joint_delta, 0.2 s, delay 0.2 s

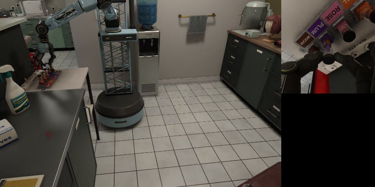R joints 1 63 -66 97 -125 -56 144, 549 -522 973, -11 -18 -98, 70 -71 6, 19, tips 0 -22 175, 30 95 176, 0 21 178, -30 95 177. Torso joints 561. Base. Camera 2019 53 1486, -86 9 -50, 12 99 -2

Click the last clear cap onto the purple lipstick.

R501504504501505505498485t500521490i500500500m500467484r500500500
